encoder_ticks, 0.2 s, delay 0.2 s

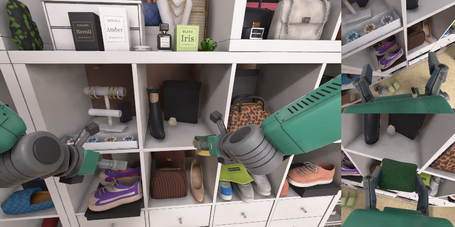R joints 142 16 38 124 36 47 128, 566 -111 314, 86 17 -48, 20 -98 0, 71. L joints 161 9 14 139 19 28 153, 485 215 290, 75 -13 -65, -17 -98 0, 116. Torso joints 396. Base. Head 2 20. Camera 136 4 580, 94 3 -35, 3 -100 0
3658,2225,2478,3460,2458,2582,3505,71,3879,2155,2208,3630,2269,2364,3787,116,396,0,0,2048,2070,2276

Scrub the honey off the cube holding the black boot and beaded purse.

3622,2184,2474,3357,2502,2515,3460,70,3878,2155,2208,3629,2268,2363,3787,116,396,0,0,2048,2068,2276
